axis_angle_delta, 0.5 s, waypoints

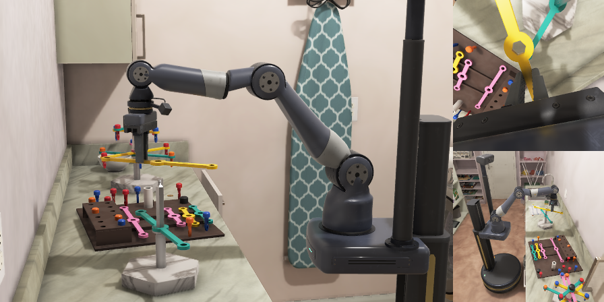R 642 125 295, 0 1 -100, 28 96 1, 15. Base. Camera 410 1760 633, 0 -98 -19, -100 0 0

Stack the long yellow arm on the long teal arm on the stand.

position: 0.1 -0.2 0.0; gripper: 0.0
base: -0.5 3.3 0.0
